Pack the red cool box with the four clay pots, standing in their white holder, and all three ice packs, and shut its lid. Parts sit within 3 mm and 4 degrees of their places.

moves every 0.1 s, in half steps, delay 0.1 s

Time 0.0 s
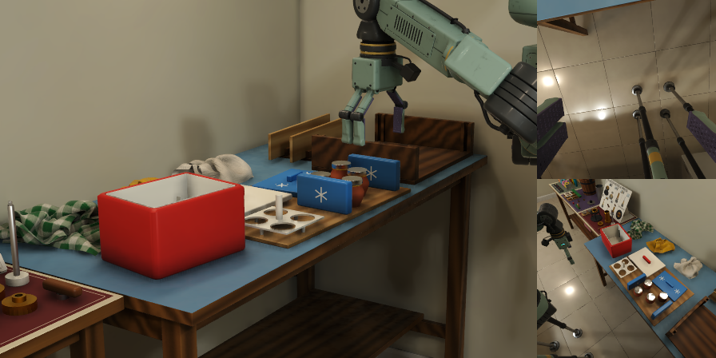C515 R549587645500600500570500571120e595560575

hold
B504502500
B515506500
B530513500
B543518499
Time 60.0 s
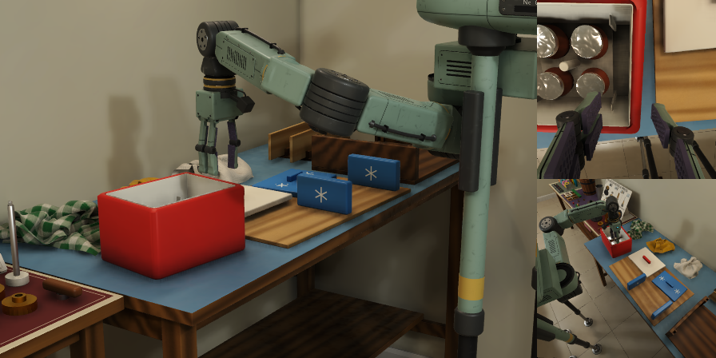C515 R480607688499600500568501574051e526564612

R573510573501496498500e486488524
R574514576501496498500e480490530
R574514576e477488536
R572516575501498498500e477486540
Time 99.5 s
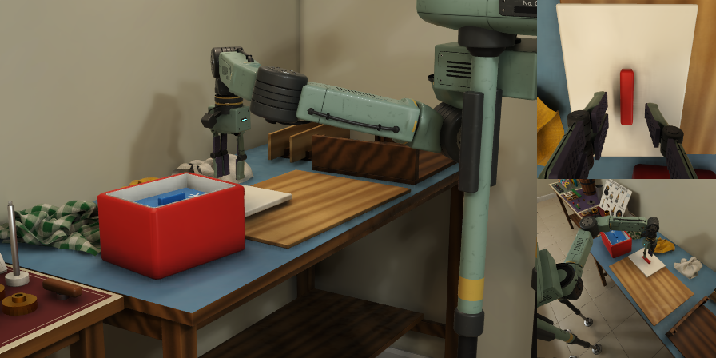C515 R478626744500600500580500440041e504569658

R501538498
R498544499
R499542502e497516496
R500530500e498508499
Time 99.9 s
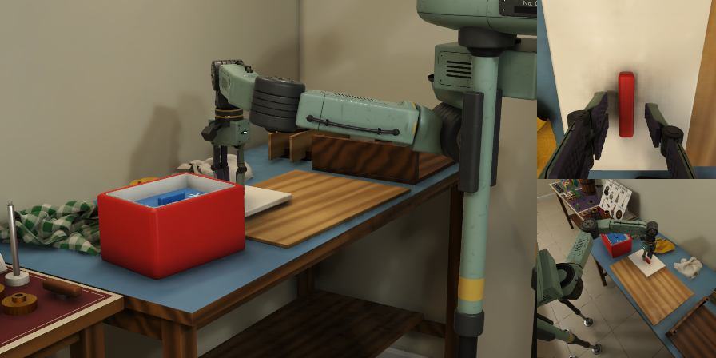C515 R477634744500600500580500440041e504572657

R501516498
R500506500
hold
R500500500500500500472
hold
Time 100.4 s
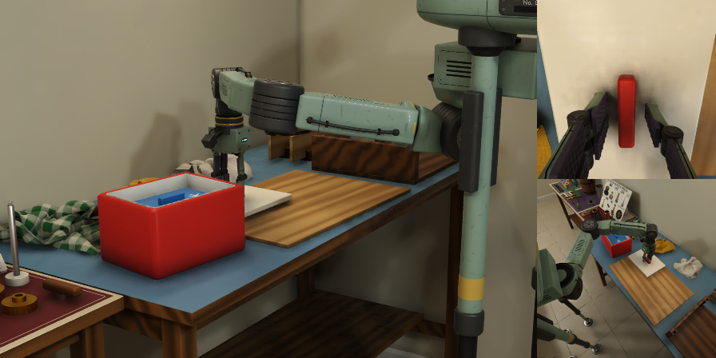C515 R478637744500600500580500440041e503574657

hold
hold
hold
hold
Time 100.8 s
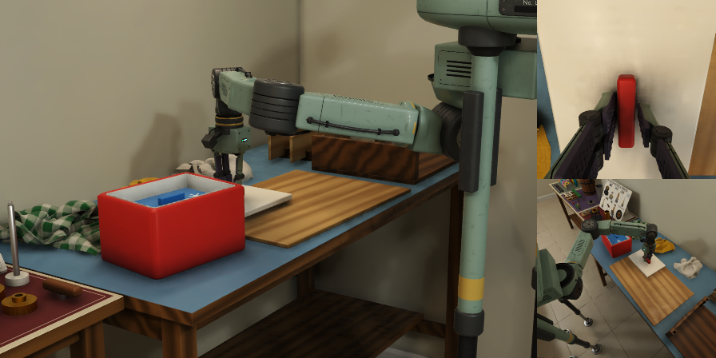C515 R478637744500600500580500440020e504574657

hold
hold
R500496500500500500494
R500486500
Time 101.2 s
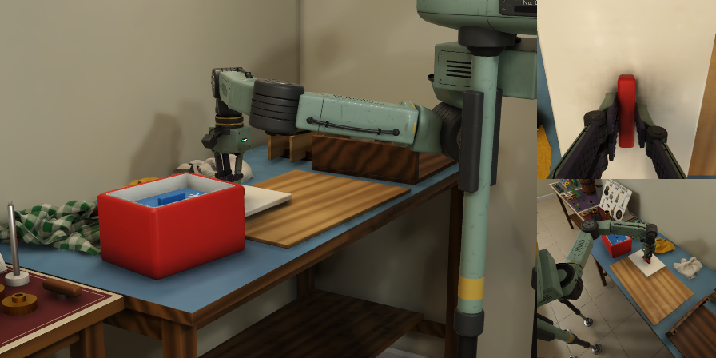C515 R478637744500600500580500440018e504574657

R500468500
R500440500
R499416497e509460500
R497404492e513452497
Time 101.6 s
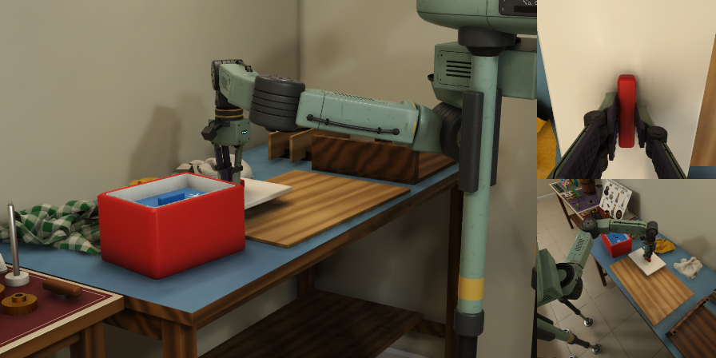C515 R478630744500600500580500440017e504571657

R495402484e514448498
R490404475e516454490
R485410463e516462481
R479428440500502500500e516472463
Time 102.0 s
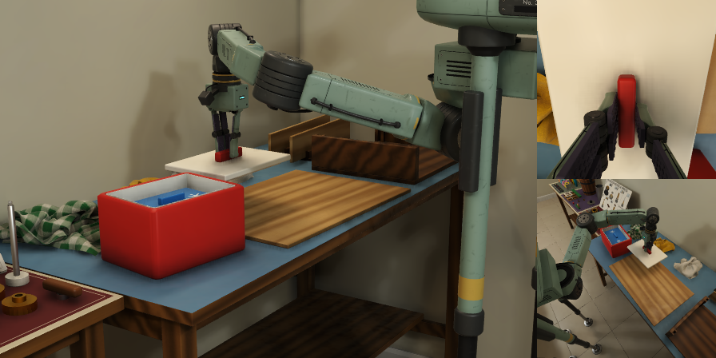C515 R476610741500600500580500440017e507561656

R471448420500504500500e517482448
R465468406500506500500e517492439
R463480400498506499500e519500436
R464492399498506499500e519506436
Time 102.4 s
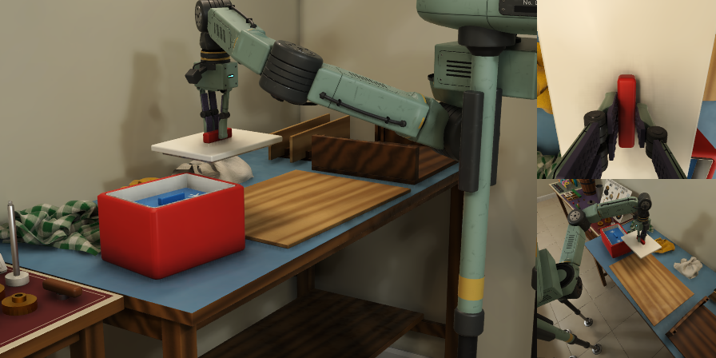C515 R471598725500600501578500437017e511557646

R462500398500506500500e521508437
R462504398500504500500e522512439
R463506396500504500500e522512444
R464508399498504499500e521514450
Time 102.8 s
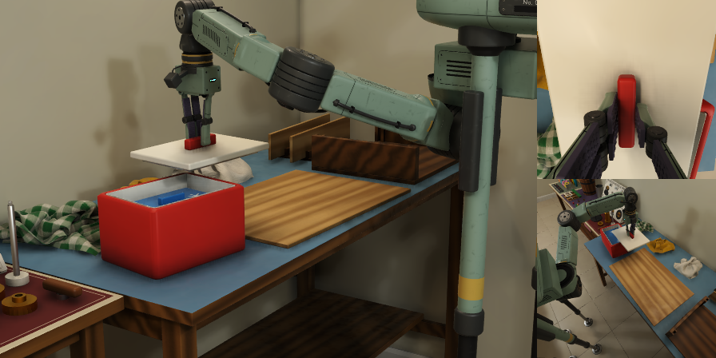C515 R462598701500600501575500434017e516559630

R464510399497504501500e521512455
R466510404499504502500e521512459
R468508412500504500500e516510468
R476504432e514506476
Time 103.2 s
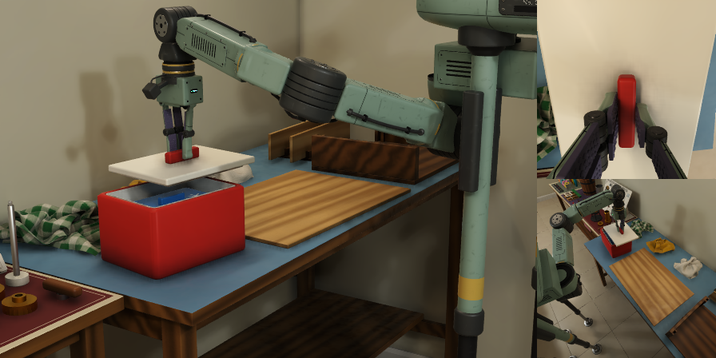C515 R454600680500600500573500432017e520562621

R485502459
R494502481
R498500495
hold
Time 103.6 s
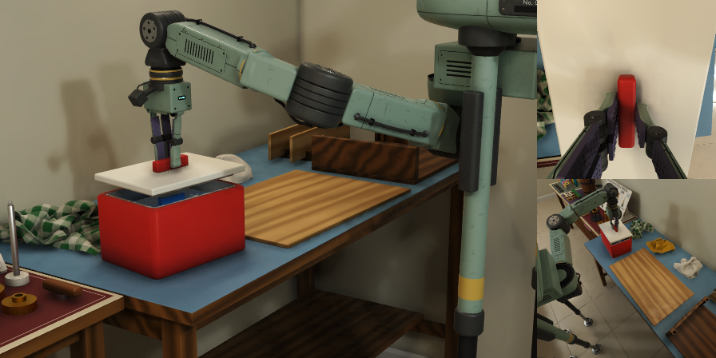C515 R452601672500600500573500431017e521563619

hold
hold
R499510502
R499522502
R500528500
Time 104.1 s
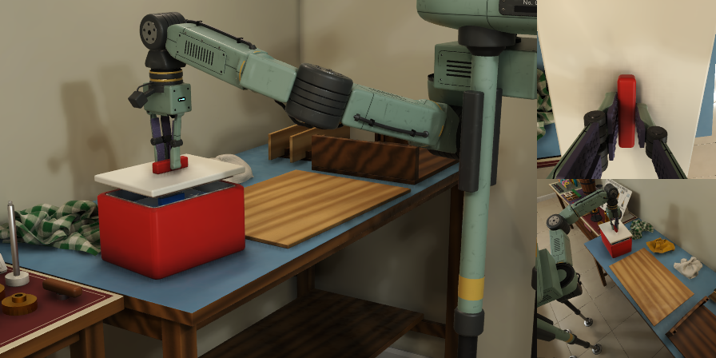C515 R452602672500600500573500431017e521563619

R500524500
R500522500
R500518500
R500510500
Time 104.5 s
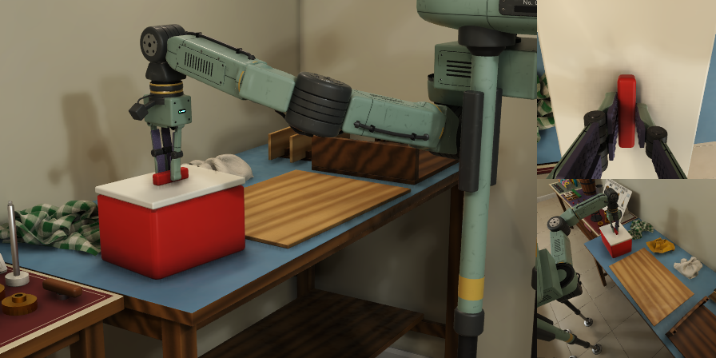C515 R452607672500600500572500431017e521567618

hold
hold
R500510500500500500513
hold
hold
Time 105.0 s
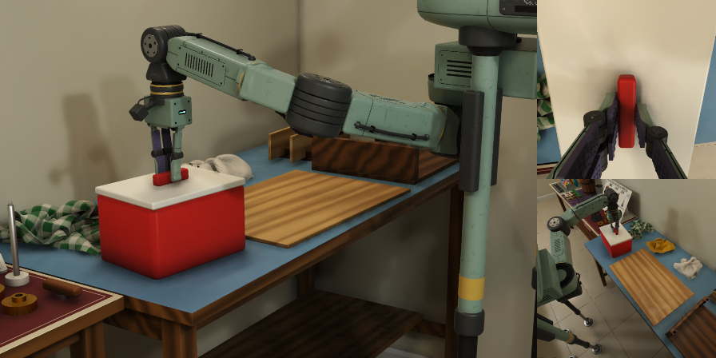C515 R452609672500600500572500431022e521567618

hold
hold
hold
R500492500
R500478500e502482505
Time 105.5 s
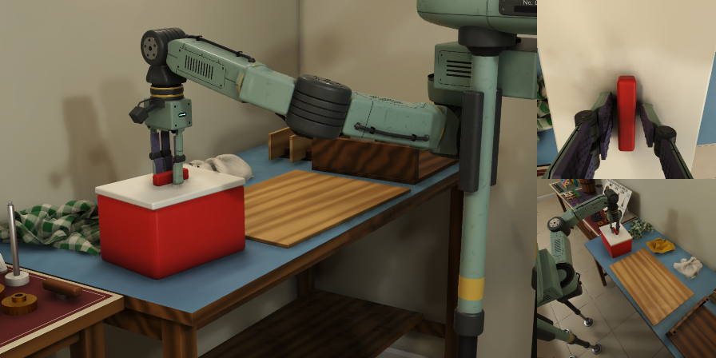C515 R452609672500600500572500431031e521567617

R500454500500500500519e504470509
R500428500e500464518
R500408500500500500540e501456525
R500404500500500500540e502454528
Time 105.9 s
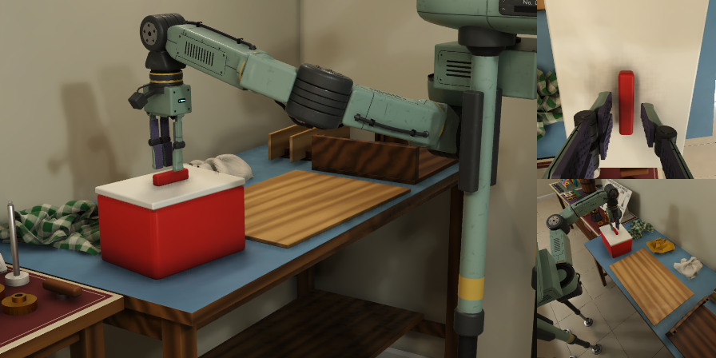C515 R452599672500600500573500431034e521562619

R500418500500502500540e500460527
R500444500500500500540e498470521
R499470502500500500532
R500488500
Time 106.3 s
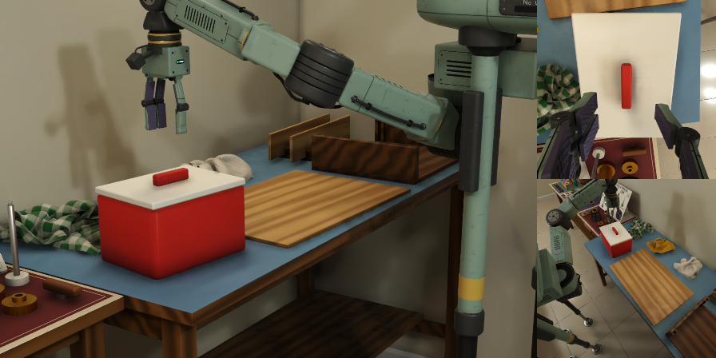C515 R452582672500600500572500431071e521553625

hold
hold
hold
hold
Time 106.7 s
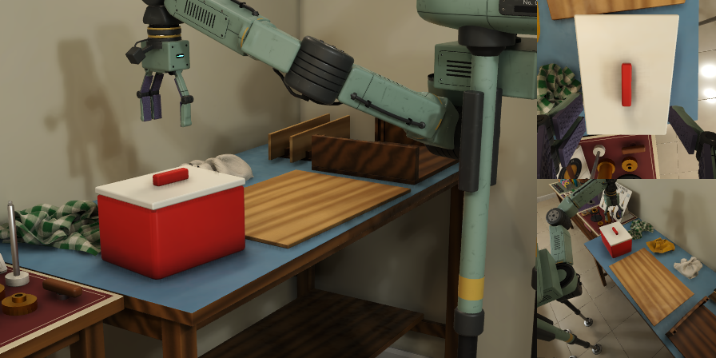C515 R452581672500600500572500431090e521553625

hold
hold
hold
hold
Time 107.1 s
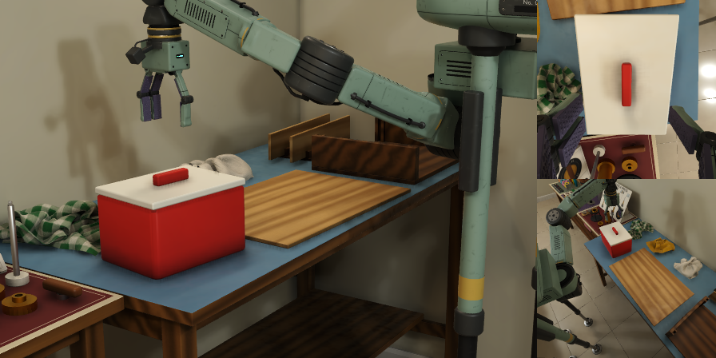C515 R452581672500600500572500431090e521553625

hold
hold
hold
hold
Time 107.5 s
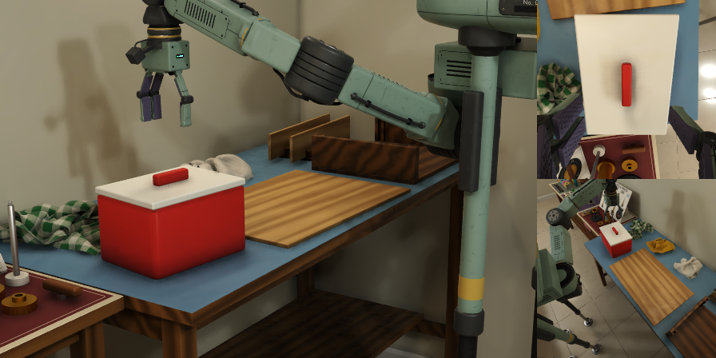C515 R452581672500600500572500431090e521553625

done
